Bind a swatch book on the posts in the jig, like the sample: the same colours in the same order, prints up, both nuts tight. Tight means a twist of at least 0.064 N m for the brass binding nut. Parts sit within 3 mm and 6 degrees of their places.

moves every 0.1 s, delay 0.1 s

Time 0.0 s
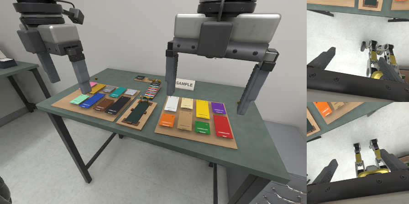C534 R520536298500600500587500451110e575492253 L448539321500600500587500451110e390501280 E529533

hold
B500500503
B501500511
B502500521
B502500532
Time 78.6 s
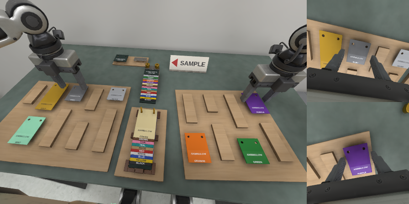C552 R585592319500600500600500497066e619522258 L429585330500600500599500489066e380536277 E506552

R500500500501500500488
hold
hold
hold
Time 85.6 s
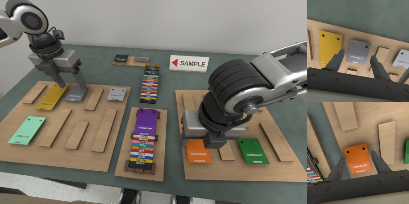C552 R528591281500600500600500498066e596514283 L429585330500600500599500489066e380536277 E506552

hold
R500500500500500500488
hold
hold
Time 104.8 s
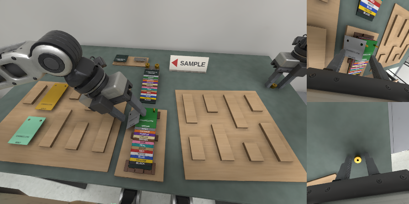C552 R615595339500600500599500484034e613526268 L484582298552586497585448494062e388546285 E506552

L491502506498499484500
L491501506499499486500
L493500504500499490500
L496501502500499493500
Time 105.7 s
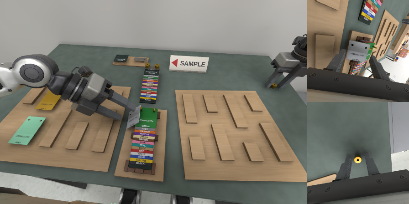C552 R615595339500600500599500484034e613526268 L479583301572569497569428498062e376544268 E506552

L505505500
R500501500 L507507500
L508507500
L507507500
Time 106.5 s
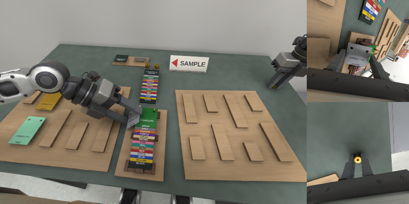C552 R615595339500600500599501484017e614526268 L483587301572569496569428498062e379548271 E506552

hold
L500500500500500500492
hold
hold
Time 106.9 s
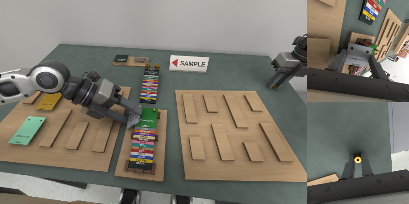C552 R615595339500600500599500484017e614526268 L483587301572569496569428498058e379548271 E506552

hold
R500499500 L500500500
R500493500 L498495500500500502495
R500484500 L496488500500501505500
R499469499 L496483498501501509500
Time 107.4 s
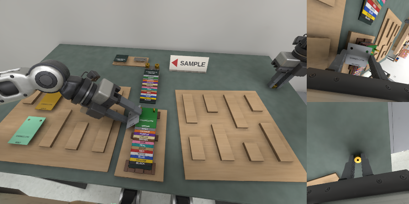C552 R615594339500600500599500484017e614526267 L483586301571570496570428498057e379547271 E506552

R496459498 L499482496501501513500
R483463490 L501486495501502516500
R469475481499499500500 L503492495501502516500
R461486476 L506495493501501516500e525493533
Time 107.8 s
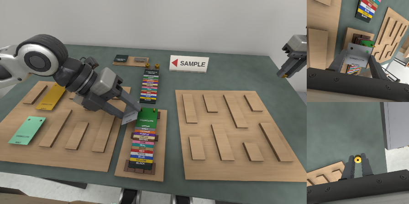C552 R612579337500600500599500484017e615520265 L482579299557582496582442496057e383545279 E506552

R456494474500499500500 L507496493502501516500
R455498472 L508496494502502517500
R454498472499499501500e503496493 L508497494501502517500
R454498472499498501500e501494496 L509499495501502516500
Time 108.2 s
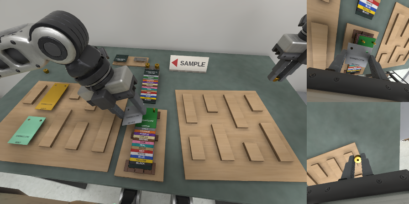C552 R593574326501600501599499485017e618518258 L485577297535594498593465493057e395542294 E506552

R454498472e499493499 L511501496501502516500
R454498472 L512503496502501515500
R454498473500499501500 L513504497502501514500
R456498474 L510504498501501511500
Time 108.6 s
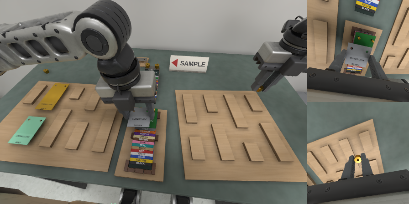C552 R573573314501600500599499487017e618515257 L490578295511599499599488490057e413538305 E506552

R460498476499499501500 L506503499500501506500
R469498482 L503501500500500502500
R480499488500499500500 L501500500
R491500494
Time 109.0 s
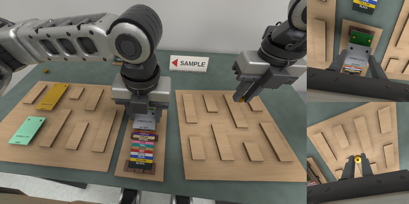C552 R557572304500600500599500488017e615513262 L493579294500600500599500489057e423536309 E506552

hold
hold
hold
L500500508499500501500
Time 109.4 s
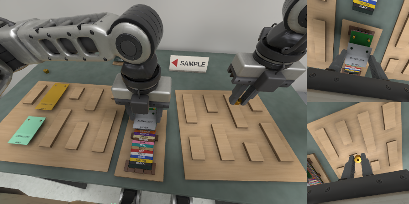C552 R554572302500600500599500489017e614513263 L493579294500600500599500489057e423536309 E506552

L501500515499500502500
L501501515
L501501510
L501503505
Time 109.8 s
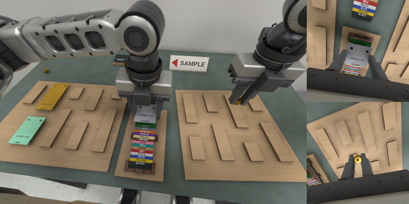C552 R554572302500600500599500489017e614513263 L493579299499600499599501489057e423536309 E506552

L501505501
L500511500
L500515500
L500511500
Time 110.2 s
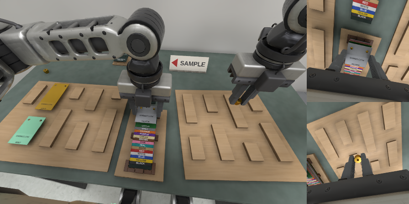C552 R554572302500600500599500489017e614513263 L493583300498600499599501489057e423537309 E506552

L500505500500500500510
L500501500500500500509
L500499500
L500493500
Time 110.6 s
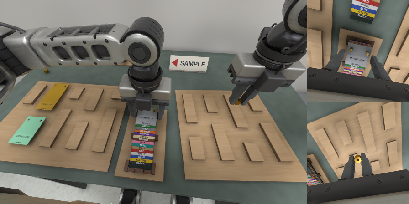C552 R554572302500600500599500489017e614513263 L493585300499600499599501489066e423539309 E506552

L499486503
L494483516
L488485530501500500500
L483491541502500500500
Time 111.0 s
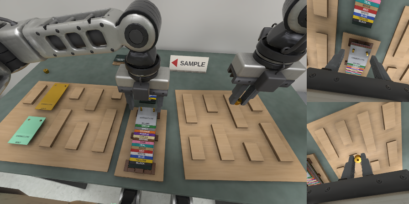C552 R554572302500600500599500489017e614513263 L492579305499600499599501489066e422537309 E506552

L482497546502501499500
L481500548502501499500
L481500548502500500500
L481500548502500500500
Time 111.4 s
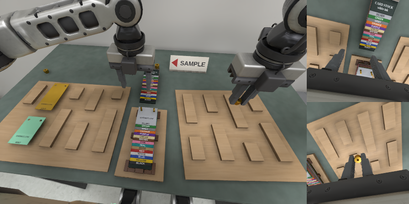C552 R554572302500600500599500489017e614513263 L484577325500600502599501488066e416535307 E506552

L481500548502500500500e497495499
L481500548502500500500e501493501
Re499497500 L482500548503500500500
L482501548503500500500
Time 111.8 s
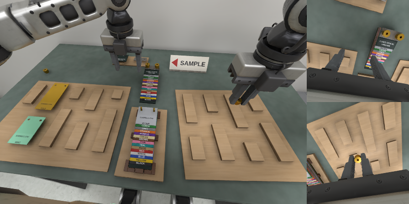C552 R554572302500600500599500489017e614512263 L475577346500600504599501488066e414533306 E506552

L482502548503500499500
L482505548
L483508547502500500500
L484512544503501500500
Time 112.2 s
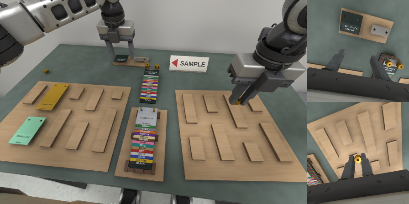C552 R554573302500600500599500489017e614512263 L466580370501600507599500489066e422533309 E506552

L486515540
L490514530502500500500
L495510518
L498505508
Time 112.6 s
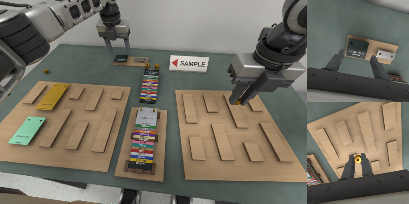C552 R554573302500600500599500489017e614512263 L461585382501600509599500488066e432533311 E506552

hold
hold
hold
L500508499
L500515498
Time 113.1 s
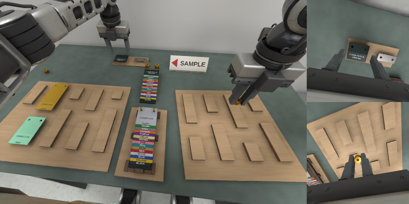C552 R554573302500600500599500489017e614512263 L461586384501600510599500488066e434534311 E506552

L500515498
L500510499
L500506500
hold
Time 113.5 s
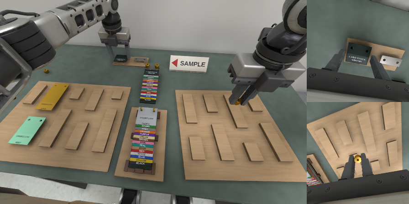C552 R554573302500600500599500489017e614512263 L461591383501600510599500488066e433537311 E506552

hold
L501500500500499500488
hold
L500500500
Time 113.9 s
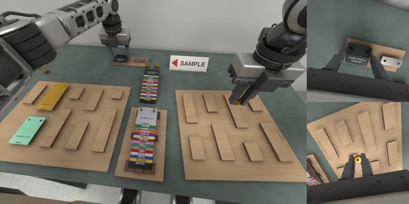C552 R554573302500600500599500489017e614512263 L461592383501600510599500488057e434537311 E506552

hold
L499499500500500500495
L500493500
L500484499
L502472495
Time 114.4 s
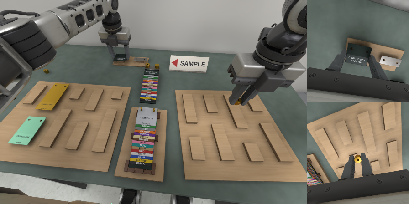C552 R554573302500600500599500489017e614512263 L461588383501600510599500489057e433535311 E506552

L505465488e484484497
L510472475e473488494
L513485462
L515495454
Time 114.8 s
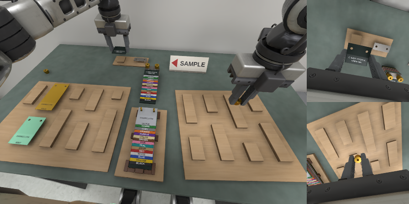C552 R554573302500600500599500489017e614512263 L464578375501599510599501489057e426531310 E506552

L517499452
L518500451
L518500451
L518501451e487501494
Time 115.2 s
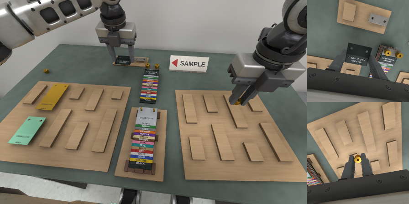C552 R554573302500600500599500489017e614512263 L471576354501599511599501489057e415533306 E506552

L517501452
L518501452
L518501451
L518500451
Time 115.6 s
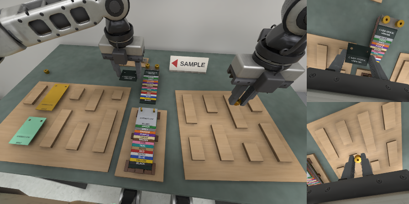C552 R554573302500600500599500489017e614512263 L479577333501599510599501489057e411534305 E506552

L518500452
L518501452e510499505
L518502452
L517503454
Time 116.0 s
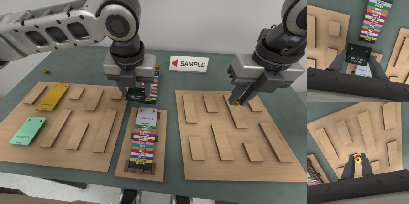C552 R554573302500600500599500489017e614512263 L486577311501599510599500489057e414535306 E506552

L515505458
L511505468
L508504479e513495504
L504502490e506492502
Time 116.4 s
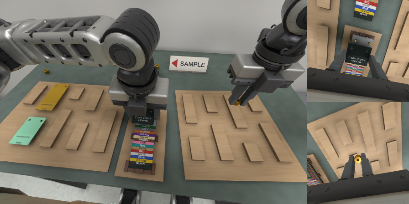C552 R554573302500600500599500489017e614512263 L492579295501600510599500489057e422536309 E506552

hold
hold
hold
L501500510
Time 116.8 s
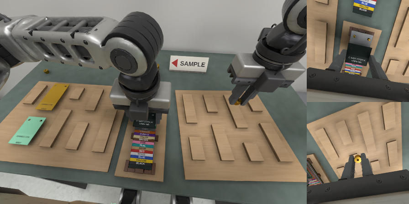C552 R554573302500600500599500489017e614512263 L493579293501600510599500489057e424534309 E506552

L502500518
L502501517
L501502511
L500503505
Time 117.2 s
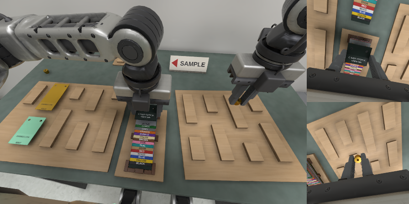C552 R554573302500600500599500489017e614512263 L493579299501600509599500489057e423534309 E506552

L500505502
L500509500
L500512500
L500510500
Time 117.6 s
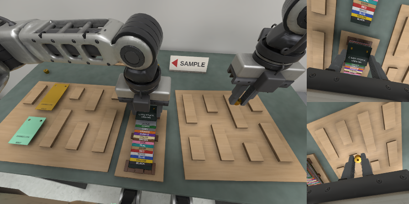C552 R554573302500600500599500489017e614512263 L493582300501600510599500489057e422535309 E506552

L500505500500500500510
L500501500500500500509
hold
hold
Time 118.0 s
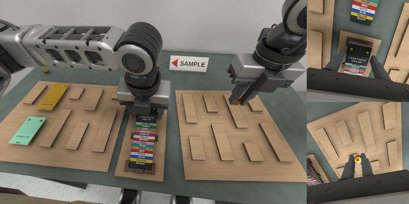C552 R554573302500600500599500489017e614512263 L493584300501600510599500489066e422537309 E506552

L500499500
L500493501
L500486504
L498484519
L495487536
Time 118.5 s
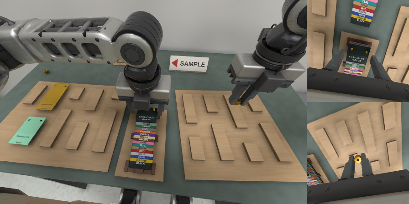C552 R554573302500600500599500489017e614512263 L493581302501600510599500488066e422535309 E506552

L494492547
L494498551
L493500552
L493500553
